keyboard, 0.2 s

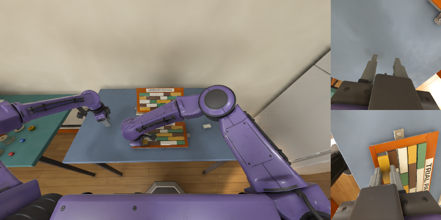R -142 614 254, 0 99 14, -1 -14 99, 22. L -363 592 374, 0 100 0, 38 -1 -93, 40. Base. Head 0 52. Camera 665, 0 78 62, 100 0 0

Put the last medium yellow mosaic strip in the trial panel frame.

R> f8 x8
